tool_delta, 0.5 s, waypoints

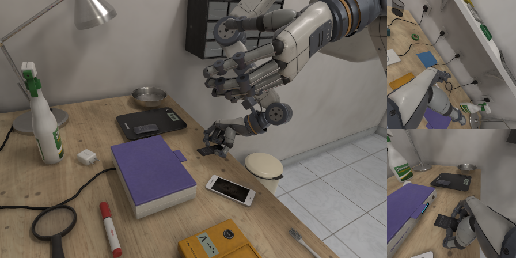R 76 426 579, -52 79 -31, -51 1 86, 19, tips 16 20 107, 18 63 108, 6 44 65, -10 42 58, -22 41 53. L 49 79 354, -88 27 40, 27 -42 87, 96, tips 15 12 123, 21 -106 124, 4 -106 125, -13 -107 122, -28 -104 102. Camera 1365, 4 52 85, 100 -7 0

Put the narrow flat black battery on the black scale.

R535621510507518492497t499501499i500496499m500500500r500499501l501499501 L500500500
